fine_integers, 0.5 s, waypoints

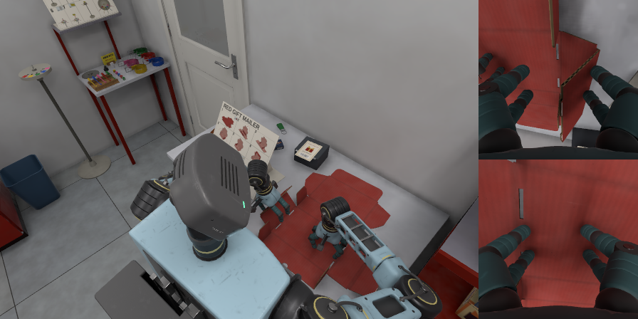R 441 -97 17, 0 0 -100, -10 99 0, 59, tips 19 -41 131, 19 35 130, -19 42 131, -19 -41 130. L 418 107 91, 20 -19 -96, 11 98 -17, 72, tips 18 46 131, 19 -43 131, -19 -43 131, -19 43 131. Base. Camera -106 -262 991, 50 51 -70, 64 -76 -8
44128,-9693,1657,1642,-31346,-26,5935,1873,-4100,13060,1857,3455,13048,-1857,4179,13064,-1857,-4114,13048,41831,10685,9113,1329,29198,-2668,7241,1849,4600,13071,1857,-4261,13125,-1857,-4266,13125,-1857,4263,13078,0,0,0

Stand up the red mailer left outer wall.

44105,-9975,857,1638,-31326,-35,6750,1878,-4241,13078,1857,4157,13153,-1857,4133,13155,-1857,-4114,13087,41528,3615,10313,1088,29316,-685,6615,1849,4000,13171,1857,-4351,13127,-1857,-4353,13127,-1857,4254,13180,-4,-4,-4
